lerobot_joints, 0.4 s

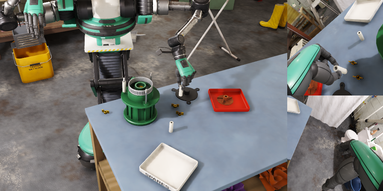R joints 80 73 -24 127 -92 110 -135, 362 -283 1241, 1 -1 -100, 100 0 1, 96, tips 15 -12 123, 21 106 124, 4 106 125, -13 107 122, -28 104 102. L joints 112 80 -117 122 52 -64 71, 479 333 960, 0 0 -100, -95 -31 -1, 4, tips 15 -32 124, 16 -58 125, 7 -44 66, -10 -40 58, -21 -40 53. Torso joints 283. Base. Camera 1574 -7 1782, -78 11 -61, 13 99 1
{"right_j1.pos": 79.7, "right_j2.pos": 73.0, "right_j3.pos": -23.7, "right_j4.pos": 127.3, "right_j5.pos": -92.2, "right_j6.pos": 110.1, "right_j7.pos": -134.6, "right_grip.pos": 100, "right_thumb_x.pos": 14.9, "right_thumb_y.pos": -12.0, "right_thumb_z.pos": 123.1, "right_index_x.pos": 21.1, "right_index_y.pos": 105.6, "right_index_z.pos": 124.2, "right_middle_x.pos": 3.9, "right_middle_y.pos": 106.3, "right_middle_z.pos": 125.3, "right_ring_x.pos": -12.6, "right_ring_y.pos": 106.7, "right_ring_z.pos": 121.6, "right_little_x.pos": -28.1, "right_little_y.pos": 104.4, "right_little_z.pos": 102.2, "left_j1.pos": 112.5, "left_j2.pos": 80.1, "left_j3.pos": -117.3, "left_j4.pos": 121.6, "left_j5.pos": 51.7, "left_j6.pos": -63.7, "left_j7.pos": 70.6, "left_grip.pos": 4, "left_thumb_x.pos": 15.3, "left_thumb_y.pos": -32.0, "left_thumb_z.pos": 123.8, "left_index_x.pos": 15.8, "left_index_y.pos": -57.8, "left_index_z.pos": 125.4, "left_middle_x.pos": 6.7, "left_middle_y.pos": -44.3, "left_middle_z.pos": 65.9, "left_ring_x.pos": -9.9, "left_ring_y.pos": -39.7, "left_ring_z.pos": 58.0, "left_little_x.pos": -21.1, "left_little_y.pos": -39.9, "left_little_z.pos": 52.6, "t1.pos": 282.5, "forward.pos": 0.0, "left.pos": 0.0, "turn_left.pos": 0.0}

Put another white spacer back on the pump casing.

{"right_j1.pos": 79.6, "right_j2.pos": 73.1, "right_j3.pos": -23.7, "right_j4.pos": 127.3, "right_j5.pos": -92.2, "right_j6.pos": 110.1, "right_j7.pos": -134.7, "right_grip.pos": 100, "right_thumb_x.pos": 14.9, "right_thumb_y.pos": -12.0, "right_thumb_z.pos": 123.1, "right_index_x.pos": 21.1, "right_index_y.pos": 105.6, "right_index_z.pos": 124.2, "right_middle_x.pos": 3.9, "right_middle_y.pos": 106.3, "right_middle_z.pos": 125.3, "right_ring_x.pos": -12.6, "right_ring_y.pos": 106.7, "right_ring_z.pos": 121.6, "right_little_x.pos": -28.2, "right_little_y.pos": 104.3, "right_little_z.pos": 102.2, "left_j1.pos": 118.4, "left_j2.pos": 71.7, "left_j3.pos": -107.7, "left_j4.pos": 126.6, "left_j5.pos": 62.4, "left_j6.pos": -81.6, "left_j7.pos": 79.1, "left_grip.pos": 0, "left_thumb_x.pos": 16.2, "left_thumb_y.pos": -45.8, "left_thumb_z.pos": 119.3, "left_index_x.pos": 18.1, "left_index_y.pos": -43.8, "left_index_z.pos": 120.3, "left_middle_x.pos": 6.7, "left_middle_y.pos": -44.3, "left_middle_z.pos": 62.9, "left_ring_x.pos": -9.9, "left_ring_y.pos": -40.7, "left_ring_z.pos": 57.0, "left_little_x.pos": -20.5, "left_little_y.pos": -40.0, "left_little_z.pos": 52.3, "t1.pos": 282.5, "forward.pos": 0.1, "left.pos": 0.0, "turn_left.pos": 0.0}
